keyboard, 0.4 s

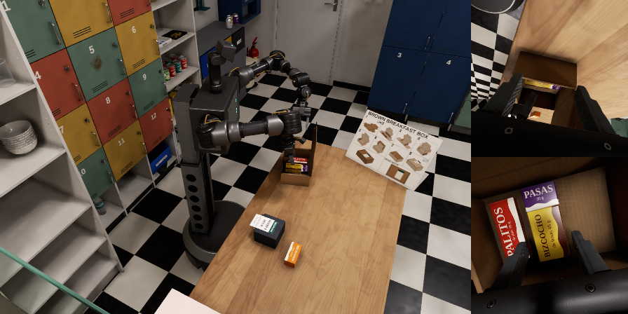R 285 1219 1429, 27 96 -5, -21 0 -98, 59. L 351 1160 1656, -12 81 -57, 98 0 -19, 70. Base. Camera 1305, -2 64 77, 100 3 0

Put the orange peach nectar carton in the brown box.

R> a18 r31 s95 i2 e19 j3 z4
